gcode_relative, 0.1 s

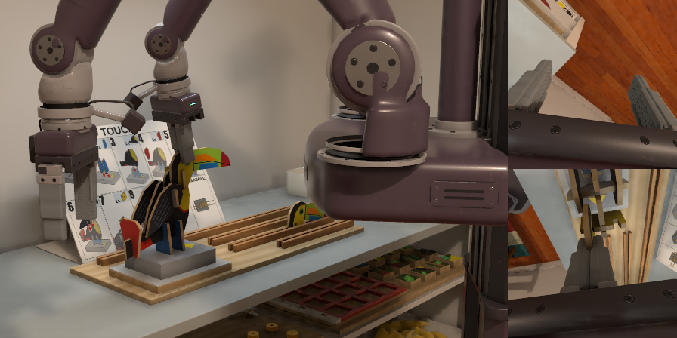R 411 -287 1025, -11 -16 -98, 82 -57 0, 5. L 452 174 1017, 0 0 -100, 0 100 0, 94. Base. Camera 73 1065 1267, 15 -97 -19, -99 -15 0

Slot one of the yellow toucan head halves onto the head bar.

T1 G91 G1 X0.1 Y-0.2 Z-1.5 A0.0 B0.0 C0.0 S0.0
